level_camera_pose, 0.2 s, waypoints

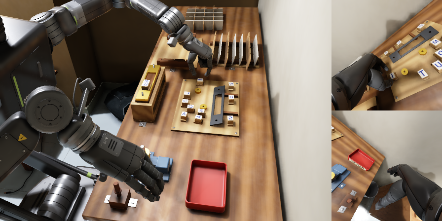R -101 487 348, 0 100 0, 98 0 -19, 96, tips 15 -12 123, 21 106 124, 4 106 125, -13 107 122, -28 104 102. L 95 617 913, 0 100 0, -98 0 19, 17, tips 16 -25 124, 15 -69 126, 6 -44 74, -10 -40 66, -22 -39 59. Base. Camera 1480, -4 66 75, 100 6 0
R475622337500600500598500481096t500500500i500500500m500500500r500500500l500500500 L524654478500600500402500519017t500500500i500500500m500500500r500500500l500500500 B500500500

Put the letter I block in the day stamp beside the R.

L523655478500600500402500519017
